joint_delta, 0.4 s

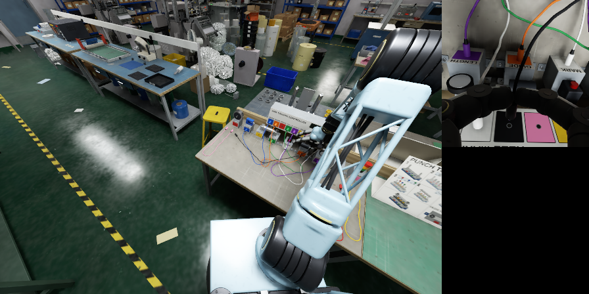R joints 35 34 -4 107 14 26 -106, 622 -422 181, 22 -9 -97, 55 83 5, 0, tips 0 -14 158, 30 104 172, 0 9 160, -30 104 172. Torso joints 543. Base. Camera 18 200 901, 65 -3 -76, -5 -100 0

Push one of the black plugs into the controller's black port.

R493514493470493523511500t500503499i500502499m500495497r500502499 B500500500
